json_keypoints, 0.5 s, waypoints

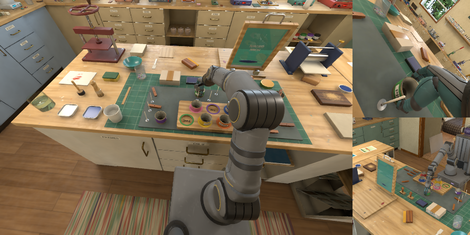R 595 87 42, 0 0 -100, 96 26 0, 53, tips 13 6 104, 17 71 105, 3 72 105. Base. Head 6 54. Camera 12 166 572, 58 6 -81, 10 -99 0
{"arm": {"points": [595.3, 87.3, 162.1, 560.5, 77.8, 42.0, 630.5, 96.9, 42.1], "thumb": [13.1, 6.3, 104.4], "index": [17.4, 71.5, 105.2], "middle": [3.4, 71.5, 105.1]}, "base": [0.0, 0.0, 0.000], "head": [0.102, 0.950]}

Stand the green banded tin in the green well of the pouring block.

{"arm": {"points": [595.1, 87.6, 210.3, 567.6, 80.1, 90.2, 622.9, 95.2, 90.3], "thumb": [13.2, 10.2, 104.4], "index": [17.4, 69.4, 105.2], "middle": [3.1, 70.0, 105.1]}, "base": [0.2, -0.7, 0.001]}
